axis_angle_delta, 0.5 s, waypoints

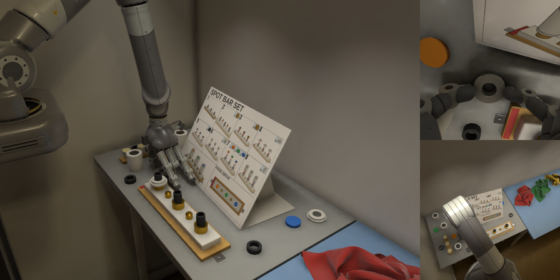R 456 103 13, 0 0 -100, 20 -98 0, 41, tips 0 -35 158, 30 124 157, 0 30 160, -30 124 158. Camera 76 -922 664, 43 78 -45, 87 -49 -2

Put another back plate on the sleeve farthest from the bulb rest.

position: 0.0 0.0 0.0; gripper: 2.6; thumb: 0.0 0.3 0.0; index: 0.0 -1.0 0.9; middle: 0.0 -1.0 -0.3; ring: 0.0 -1.0 0.8
